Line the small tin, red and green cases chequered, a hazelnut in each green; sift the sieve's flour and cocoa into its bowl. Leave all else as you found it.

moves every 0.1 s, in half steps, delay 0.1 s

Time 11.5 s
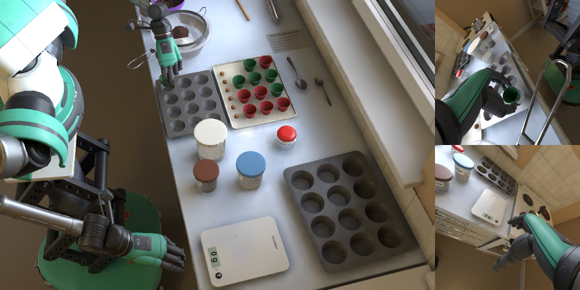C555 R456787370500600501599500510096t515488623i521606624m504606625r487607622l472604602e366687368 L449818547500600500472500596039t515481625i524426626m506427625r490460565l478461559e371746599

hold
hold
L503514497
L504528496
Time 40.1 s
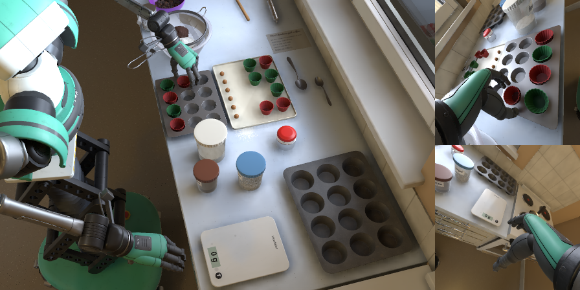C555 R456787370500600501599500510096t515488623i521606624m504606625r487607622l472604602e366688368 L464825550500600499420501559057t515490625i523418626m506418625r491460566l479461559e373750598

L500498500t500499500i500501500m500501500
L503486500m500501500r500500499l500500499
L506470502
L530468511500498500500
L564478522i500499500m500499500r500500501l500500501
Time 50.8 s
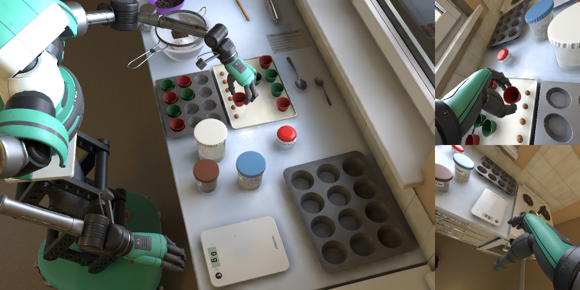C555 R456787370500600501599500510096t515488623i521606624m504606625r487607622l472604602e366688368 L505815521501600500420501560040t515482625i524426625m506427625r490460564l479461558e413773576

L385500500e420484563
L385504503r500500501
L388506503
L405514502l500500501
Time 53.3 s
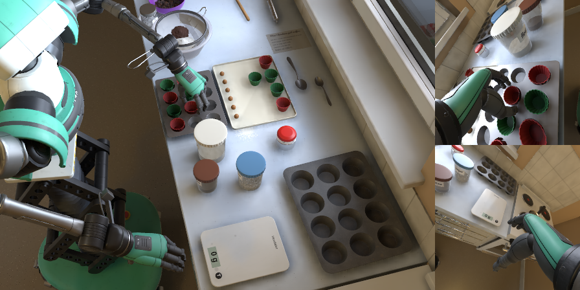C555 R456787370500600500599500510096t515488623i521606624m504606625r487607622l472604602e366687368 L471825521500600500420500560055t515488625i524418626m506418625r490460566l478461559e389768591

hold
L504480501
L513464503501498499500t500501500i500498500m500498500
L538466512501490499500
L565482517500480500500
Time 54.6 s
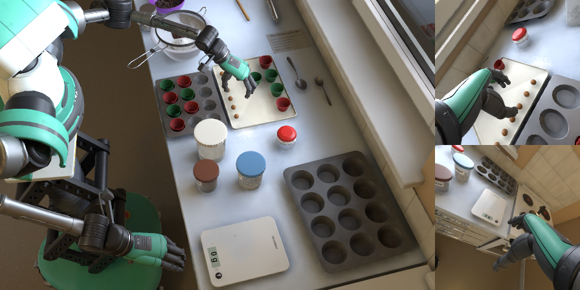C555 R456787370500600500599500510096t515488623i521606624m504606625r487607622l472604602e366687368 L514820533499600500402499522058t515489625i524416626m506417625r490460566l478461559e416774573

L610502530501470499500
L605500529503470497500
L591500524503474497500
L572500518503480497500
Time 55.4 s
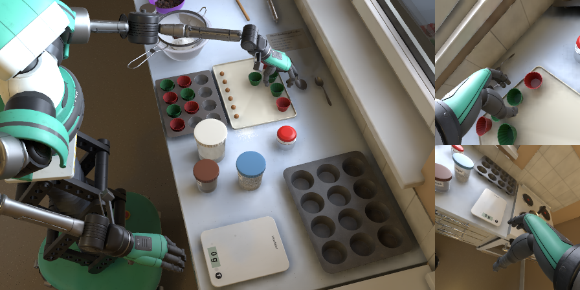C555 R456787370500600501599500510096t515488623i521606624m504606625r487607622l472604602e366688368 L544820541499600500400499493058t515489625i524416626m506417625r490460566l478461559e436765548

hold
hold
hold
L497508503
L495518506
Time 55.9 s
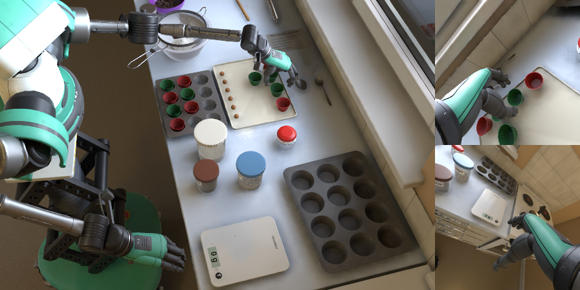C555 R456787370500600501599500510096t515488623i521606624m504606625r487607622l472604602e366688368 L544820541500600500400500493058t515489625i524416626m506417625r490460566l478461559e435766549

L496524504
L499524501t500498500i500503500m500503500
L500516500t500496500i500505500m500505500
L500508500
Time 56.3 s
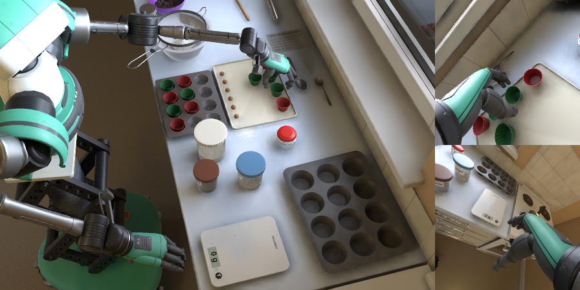C555 R456787370500600500599500510096t515488623i521606624m504606625r487607622l472604602e366688368 L543825542500600500400500493056t515489625i524418626m506418625r490460566l478461559e435767548

L501502499t500496500i500505500m500505500
Lt500496500i500505500m500505500
Lt500496500
Lt500499500i500501500m500501500
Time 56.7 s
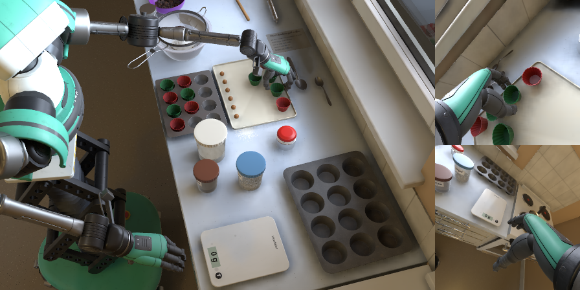C555 R456787370500600501599500510096t515488623i521606624m504606625r487607622l472604602e366688368 L543826542500600500400500493045t515484625i524424626m506424625r490460566l478461559e435767547

L500496500t500498500i500501500m500501500
L500480500i500502500
L496462499t500498499r500500499
L481448491500502500500i499503499m500501500l501500499
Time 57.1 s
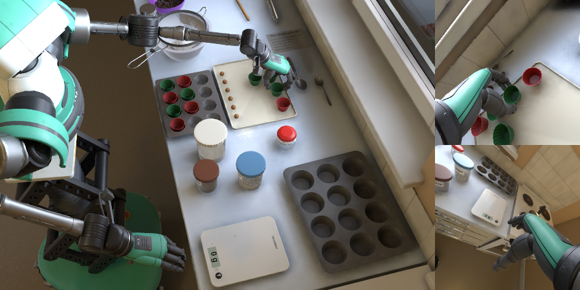C555 R456787370500600501599500510096t515488623i521606624m504606625r487607622l472604602e366688368 L543823542500600500400500493042t515483625i524425626m506426625r490460566l478461559e435767549

L461448481500506500500t500498499e470506561
L436466470500514500500i500502500r500500499e456516574
L415488460500520500500
L405502453499522501500
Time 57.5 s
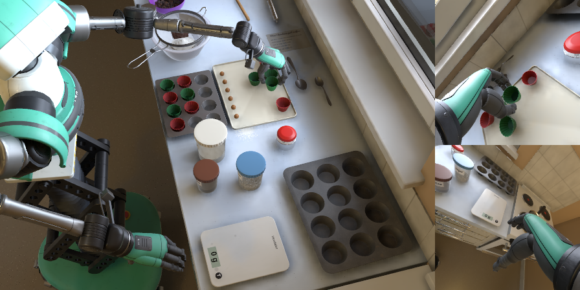C555 R456787370500600501599500510096t515488623i521606624m504606625r487607622l472604602e366688368 L534815537501600501400501500040t515481624i524427625m506426625r490460565l479461558e426770563

L402500451499522501500
L402500451499522501500
L401500449499522501500
L402500448500522503500
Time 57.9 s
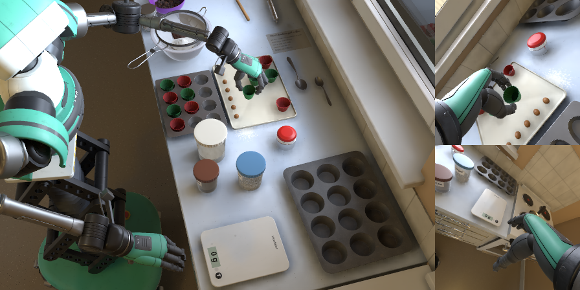C555 R456787370500600501599500510096t515488623i521606624m504606625r487607622l472604602e366688368 L514815527501600501401501515039t515481624i524427626m506427625r490460565l479461558e414774574

L402500451500522503500e457498537
L402502451499522501500e458494535
L404502452499522501500
L411504453499522501500
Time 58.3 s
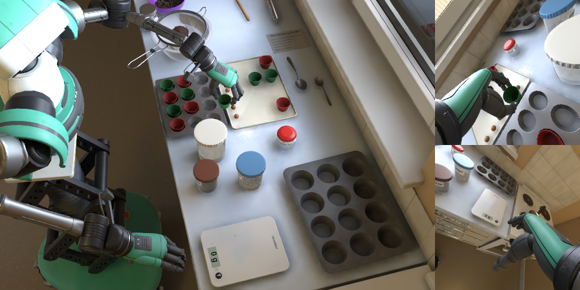C555 R456787370500600501599500510096t515488623i521606624m504606625r487607622l472604602e366688368 L494815516501600501405501530039t515481624i524427626m506427625r490460565l479461558e406774581

L421506460499518501500l500500501
L433514465499510501500
L444520472
L466516481
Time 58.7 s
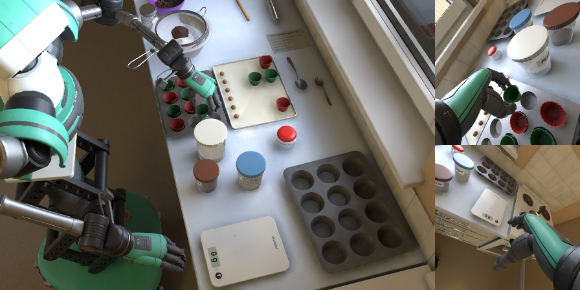C555 R456787370500600501599500510096t515488623i521606624m504606625r487607622l472604602e366687368 L478817508501600500408501540039t515481624i524427626m506427625r490460565l479461559e400775583

L485506492r500500501
hold
L500500500
hold
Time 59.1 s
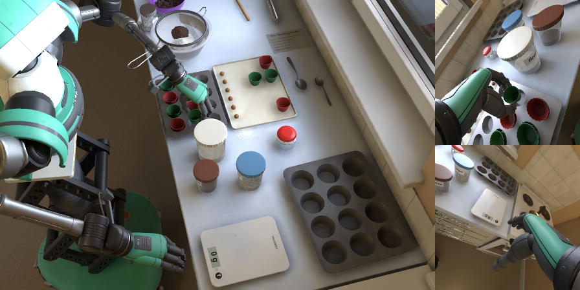C555 R456787370500600501599500510096t515488623i521606624m504606625r487607622l472604602e366687368 L475818507500600500408500540039t515481624i524427626m506427625r490460565l479461559e400776583

hold
L499514501
L497526503
L499532501
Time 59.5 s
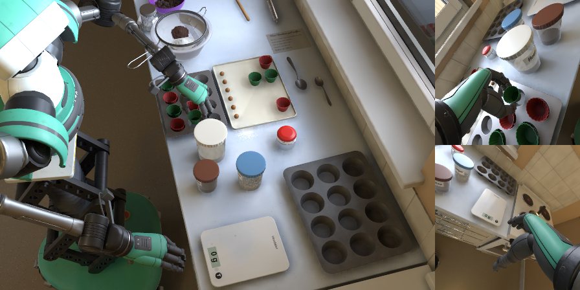C555 R456787370500600501599500510096t515488623i521606624m504606625r487607622l472604602e366687368 L475821507500600500408500540039t515481624i524427626m506427625r490460566l479461559e399776583

L499526501
L500518500
L500508500t500501500i500499500m500499500
Lt500502500i500498500m500498500
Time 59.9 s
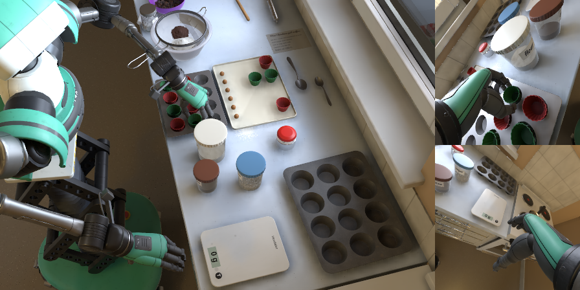C555 R456787370500600500599500510096t515488623i521606624m504606625r487607622l472604602e366687368 L475825507500600500408500540040t515481624i524427626m506426625r490460566l479461559e398778583

Lt500503500i500497500m500497500
Lt500503500i500497500m500497500
L500500500t500506500i500493500m500494500
Lt500504500
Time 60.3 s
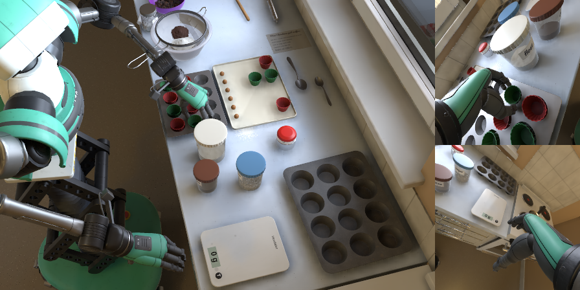C555 R456787370500600500599500510096t515488623i521606624m504606625r487607622l472604602e366687368 L475825507500600500408500540048t514485624i524423626m506422625r490460566l479461559e398778583

Lm500496500
Lt501501500
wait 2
L503480503
L511462512500502500500t500502501i500498500m500498500
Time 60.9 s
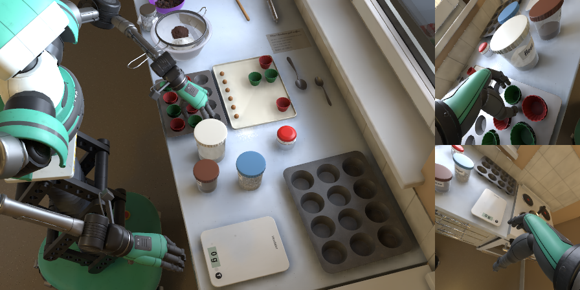C555 R456787370500600501599500510096t515488623i521606624m504606625r487607622l472604602e366687368 L475825507500600500408500540054t515488624i524418626m506418625r490460566l479461559e398777583

L539466537500504500500
L565484563500508500500
L581496577500508500500
L584498580500508500500
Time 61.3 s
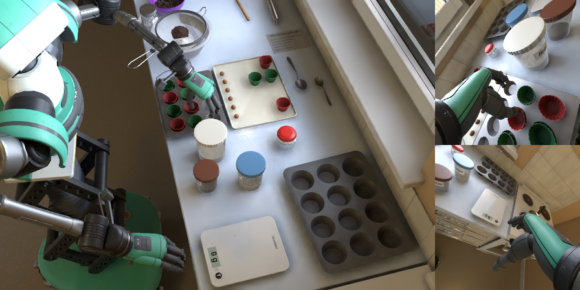C555 R456787370500600501599500510096t515488623i521606624m504606625r487607622l472604602e366687368 L484820516500600500410500543058t515490625i524417626m506417625r490460566l479461559e400773584

L584500580500508500500
L583500581500510500500
L583500581501510499500
L584500580500508497500
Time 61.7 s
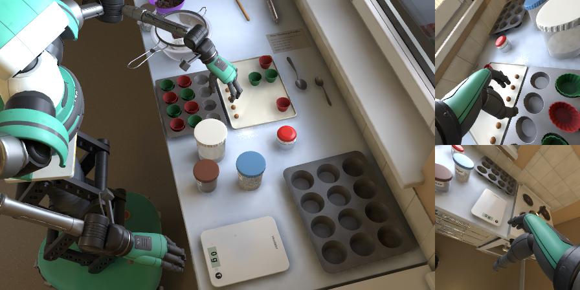C555 R456787370500600500599500510096t515488623i521606624m504606625r487607622l472604602e366687368 L501820533499600500413499549058t515490625i524417626m506417625r490460566l479461559e407772582

L584502580501508499500
L583502578501508499500
L572500569501508499500
L556502555501506499500
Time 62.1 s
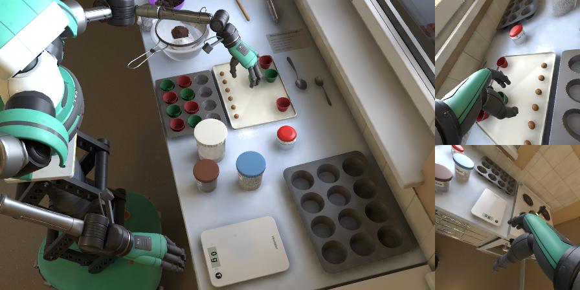C555 R456787370500600500599500510096t515488623i521606624m504606625r487607622l472604602e366687368 L519820549500600500416500554058t515490625i524417626m506417625r490460566l479461559e418770573

L530500532
L512500513
hold
L500500500500500500500
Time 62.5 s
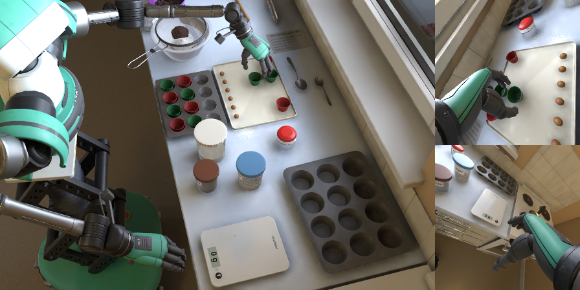C555 R456787370500600500599500510096t515488623i521606624m504606625r487607622l472604602e366687368 L524820555500600500417500556058t515490625i524417626m506417625r490460566l479461559e423768569

hold
L500500500
hold
hold
L503508497
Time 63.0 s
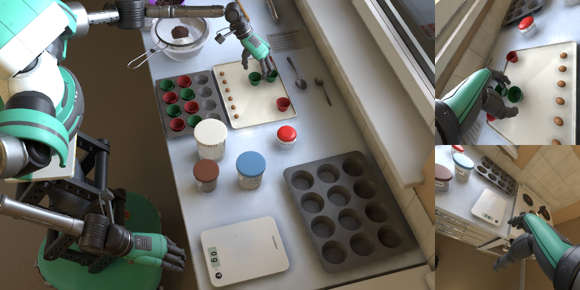C555 R456787370500600501599500510096t515488623i521606624m504606625r487607622l472604602e366687368 L524820555500600500417500556058t515490625i524417626m506417625r490460566l479461559e423768569

L507516493
L507524493
L503524497t500498500i500503500m500503500
L500518500t500496500i500505500m500505500
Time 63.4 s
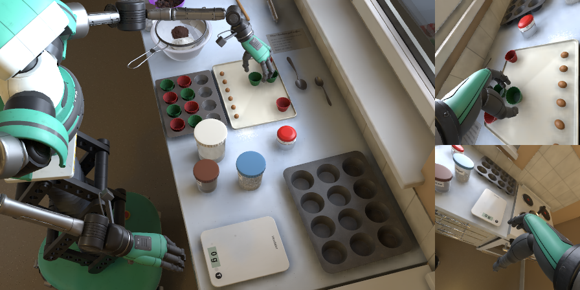C555 R456787370500600501599500510096t515488623i521606624m504606625r487607622l472604602e366687368 L525824554500600500417500556058t515490625i524417626m506417625r490460566l479461559e424770567

L499508501
Lt500496500i500505500m500505500
L500500500t500496500i500505500m500505500
hold
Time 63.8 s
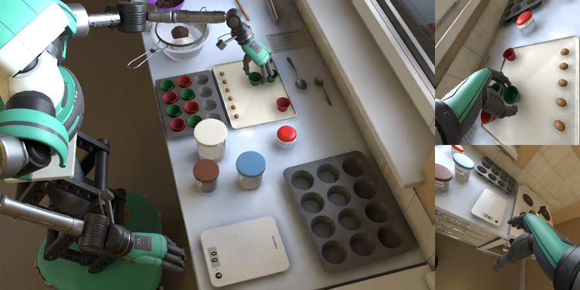C555 R456787370500600500599500510096t515488623i521606624m504606625r487607622l472604602e366687368 L525825554500600500417500556048t515485625i524423626m506423625r490460566l479461559e424770566

Lt500500499i500501500m500501500
L500496500t500499499i499502499
L500480500m500501500r500500499
L496462502t500498500m500501500l500500499e494484519
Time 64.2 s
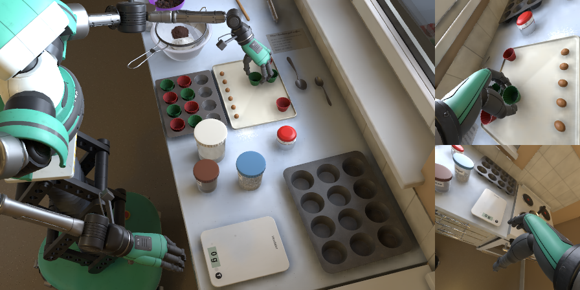C555 R456787370500600501599500510096t515488623i521606624m504606625r487607622l472604602e366687368 L525825554500600500417500556044t515484624i524425625m506425625r490460566l479461559e424770567

L475448502i500501500
L448450502
L418466502
L398488501i500501500
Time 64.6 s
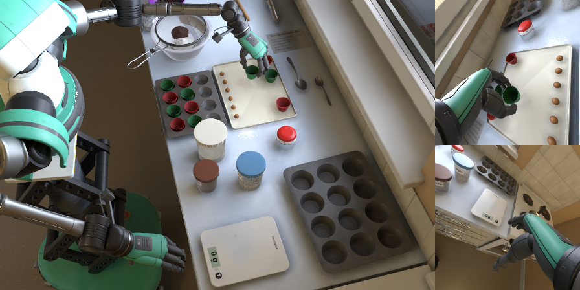C555 R456787370500600501599500510096t515488623i521606624m504606625r487607622l472604602e366688368 L519815554501600501417500556042t515483624i523426625m506426625r490460565l479461558e414768578

L388498500
L388500500
L391502500e406464555
L395506501i500501500
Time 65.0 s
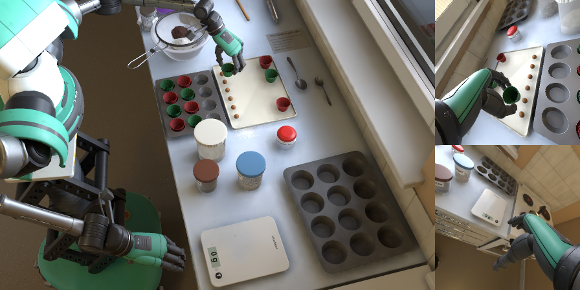C555 R456787370500600501599500510096t515488623i521606624m504606625r487607622l472604602e366688368 L496815554501600501417500556042t515483624i524426625m506426625r490460565l479461558e394764591

L411514501
L431520500
L460516500
L484508500
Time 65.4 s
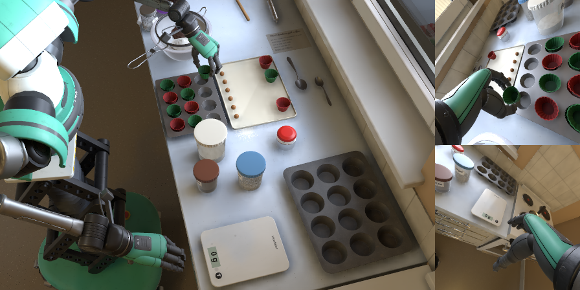C555 R456787370500600501599500510096t515488623i521606624m504606625r487607622l472604602e366688368 L479818554501600500417500556042t515483624i524427625m506426625r490460565l479461558e382757596

hold
hold
hold
hold
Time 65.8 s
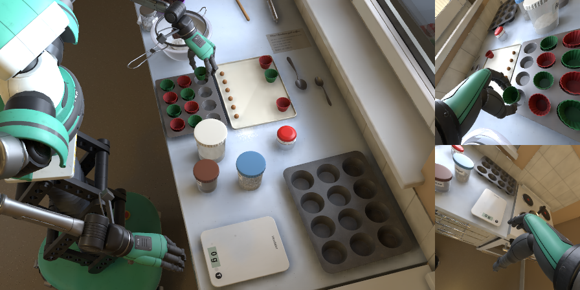C555 R456787370500600501599500510096t515488623i521606624m504606625r487607622l472604602e366688368 L478818554500600500417500556042t515483624i524427625m506426625r490460565l479461558e381757596

L500514500
L501528501
L501534501
L500528500
